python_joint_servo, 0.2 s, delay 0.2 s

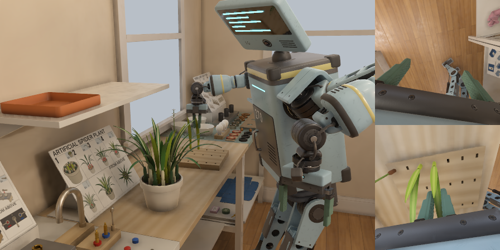R joints 111 104 -109 95 -88 80 100, 268 -635 173, 3 9 -100, -95 32 0, 16. L joints 55 133 -73 136 97 -57 46, 137 524 227, -1 2 -100, 63 -78 -2, 110. Torso joints 506. Base. Camera 517 1375 686, -9 -97 -24, -99 10 -2
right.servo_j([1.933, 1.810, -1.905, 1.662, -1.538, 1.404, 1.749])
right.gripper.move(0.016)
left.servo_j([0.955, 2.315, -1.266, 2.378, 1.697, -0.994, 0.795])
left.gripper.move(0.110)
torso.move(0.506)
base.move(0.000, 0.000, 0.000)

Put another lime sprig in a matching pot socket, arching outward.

right.servo_j([1.934, 1.813, -1.887, 1.667, -1.538, 1.423, 1.751])
right.gripper.move(0.009)
